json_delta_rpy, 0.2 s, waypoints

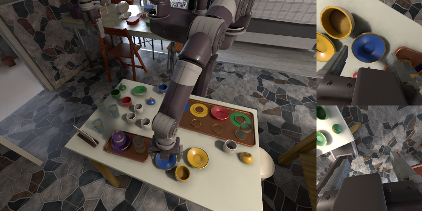R 278 -474 1098, 0 0 -100, 0 -100 0, 94. L 586 186 858, -1 0 -100, 45 -90 0, 94. Base. Camera 794 314 1433, -54 -40 -74, -56 83 -4

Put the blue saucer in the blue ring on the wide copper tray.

{"right": {"position": {"x": -0.2, "y": 1.1, "z": 0.5}, "rotation": {"roll": -0.1, "pitch": -0.1, "yaw": 0.0}}, "left": {"position": {"x": -1.5, "y": 0.9, "z": -36.6}, "rotation": {"roll": 0.2, "pitch": -0.1, "yaw": -0.2}}, "base": {"forward": 0.9, "left": -0.1, "turn_left": 0.0}}
